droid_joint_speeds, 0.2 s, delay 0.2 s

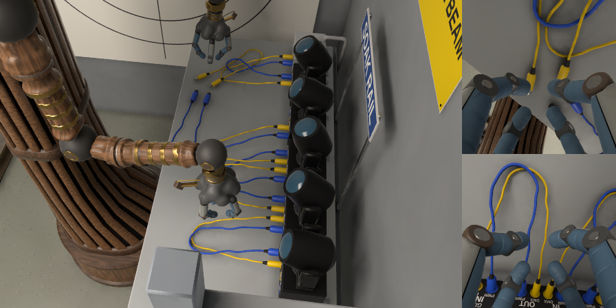R joints 52 0 -43 111 2 -106 -64, 544 -306 159, 8 1 -100, 57 82 6, 43, tips 0 -31 179, 32 0 179, 1 31 179, -31 0 179. L joints 78 77 -136 112 64 -54 -129, 411 391 118, -8 -11 -99, 99 8 -9, 38, tips 0 29 178, 29 0 179, 0 -29 178, -28 0 179. Torso joints 655. Base. Camera 632 -955 1391, -5 57 -82, 99 12 2

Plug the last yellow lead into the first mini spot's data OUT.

[0.00, 0.00, 0.00, 0.00, 0.00, 0.00, 0.00, 0.78, 0.000, 0.000, 0.000, 0.000, 0.000, 0.000, 0.000, 0.000, 0.000, 0.000, 0.000, 0.000, -0.02, 0.02, -0.06, 0.03, -0.04, 0.04, -0.09, 0.81, 0.000, 0.000, 0.000, 0.000, 0.000, 0.000, 0.000, 0.000, 0.000, 0.000, 0.000, 0.000, 0.000, 0.000, 0.000, 0.00]
